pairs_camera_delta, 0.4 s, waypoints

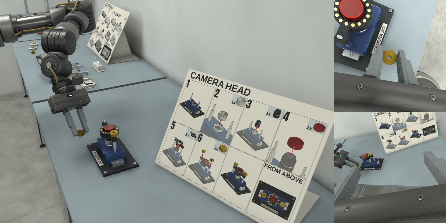R -317 20 491, 70 -3 72, 67 39 -63, 110. L -264 57 996, 36 93 -9, -81 27 -53, 24. Camera 1414, 0 -89 -45

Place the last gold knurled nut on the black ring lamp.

R: position x=+0 y=+0 z=+0 rotation rx=+0.0 ry=+0.3 rz=+0.2 | L: position x=+63 y=-52 z=+10 rotation rx=-0.9 ry=-25.1 rz=-14.8 grip=-23
